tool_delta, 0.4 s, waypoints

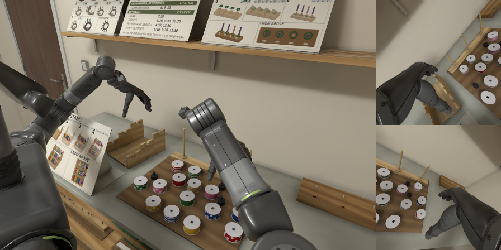R 116 392 523, -1 100 0, 79 0 62, 96, tips 15 -12 123, 21 106 124, 4 106 125, -13 107 122, -28 104 102. L -210 368 886, 0 100 0, -79 0 -62, 96, tips 15 12 123, 21 -106 124, 4 -106 125, -13 -107 122, -28 -104 102. Base. Camera 692, 1 43 90, 100 -2 0

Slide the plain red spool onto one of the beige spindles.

R503500500500500500500 L497500501500500500500 B518439489
